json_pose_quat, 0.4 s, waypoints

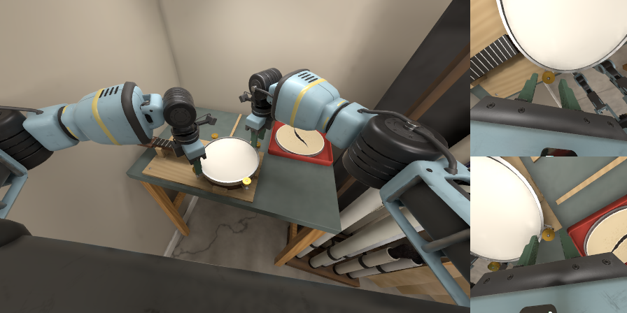R 617 -11 87, 0 0 -100, 88 -48 0, 42. L 471 183 87, 0 1 -100, -76 -65 0, 42. Base. Camera 165 11 501, 65 9 -75, 14 -99 0
{"right": {"position": [0.617, -0.011, 0.087], "rotation": [0.002, 0.859, 0.512, 0.002], "gripper": 0.042}, "left": {"position": [0.471, 0.183, 0.087], "rotation": [0.004, -0.909, 0.417, 0.005], "gripper": 0.042}, "base": [0.000, 0.000, 0.000]}

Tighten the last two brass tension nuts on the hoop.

{"right": {"position": [0.579, -0.025, 0.141], "rotation": [0.002, 0.724, 0.690, 0.003], "gripper": 0.080}, "left": {"position": [0.472, 0.175, 0.141], "rotation": [0.003, -0.978, 0.207, 0.005], "gripper": 0.080}}
